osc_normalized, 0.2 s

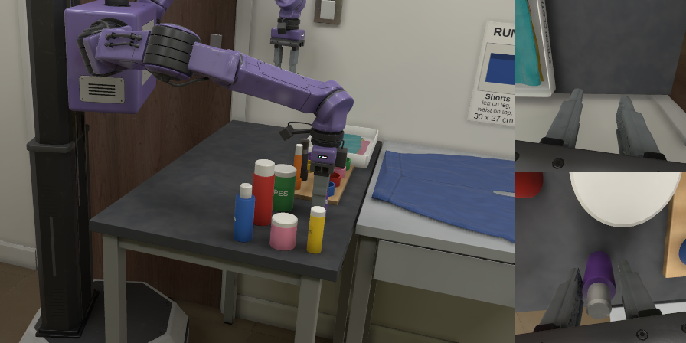R 562 -400 50, 0 0 -100, 23 97 0, 41. L 517 244 212, 0 0 -100, -88 47 0, 40. Base. Camera 367 -1539 517, 5 94 -34, 100 -2 7

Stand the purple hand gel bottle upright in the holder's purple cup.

[0.000, 0.000, 0.000, 0.000, 0.000, 0.000, 0.19, 0.000, 0.000, 0.000, 0.000, 0.000, 0.000, 0.15, 0.000, 0.000, 0.000]
